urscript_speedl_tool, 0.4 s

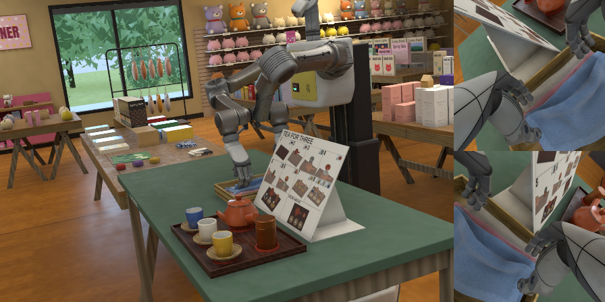R -1 508 1797, -13 94 32, 43 35 -83, 53, tips 13 16 134, 25 86 135, 7 85 135, -11 86 131. L 159 508 1860, -12 94 32, -24 -34 91, 54, tips 13 -16 134, 24 -86 135, 7 -86 135, -12 -86 132. Base. Camera 593, -2 21 98, 99 11 0

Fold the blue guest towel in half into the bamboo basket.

speedl(in_tool([-0.005, -0.068, -0.062, -0.39, -0.03, 0.00]), a=5) # right
rq_move(125) # right
set_thumb([0.000, 0.000, 0.000]) # right
set_index([0.000, 0.000, 0.000]) # right
set_middle([0.000, 0.000, 0.000]) # right
set_ring([0.000, 0.000, 0.000]) # right
speedl(in_tool([-0.004, 0.062, -0.067, 0.38, -0.03, 0.00]), a=5) # left
rq_move(123) # left
set_thumb([0.000, 0.000, 0.000]) # left
set_index([0.000, 0.000, 0.000]) # left
set_middle([0.000, 0.000, 0.000]) # left
set_ring([0.000, 0.000, 0.000]) # left
set_base([0.000, 0.000, 0.000])
